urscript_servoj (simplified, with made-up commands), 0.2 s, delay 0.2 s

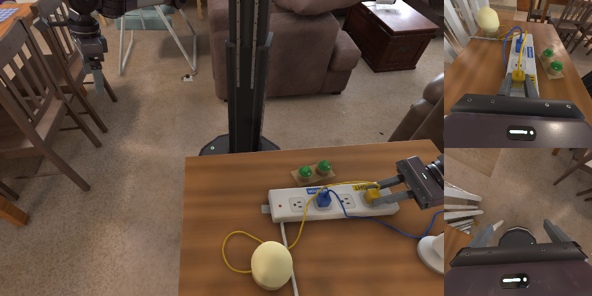R joints -28 4 13 136 19 -97 13, 326 -353 985, 19 -17 -97, -64 -77 0, 110. L joints 32 54 -95 35 16 75 -129, 408 423 818, 29 -83 -48, -94 -33 0, 25. Torso joints 859. Base. Camera 798 171 1382, -61 -21 -77, -27 96 -5
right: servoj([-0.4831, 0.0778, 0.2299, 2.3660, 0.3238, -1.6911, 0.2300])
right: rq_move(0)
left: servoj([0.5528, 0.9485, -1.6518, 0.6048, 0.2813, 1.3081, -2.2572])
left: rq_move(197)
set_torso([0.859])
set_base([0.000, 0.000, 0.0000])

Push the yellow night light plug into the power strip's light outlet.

right: servoj([-0.4803, 0.0904, 0.2222, 2.3684, 0.3221, -1.6997, 0.2447])
left: servoj([0.5567, 0.9248, -1.6722, 0.5730, 0.2676, 1.2996, -2.2557])
left: rq_move(255)
set_torso([0.858])
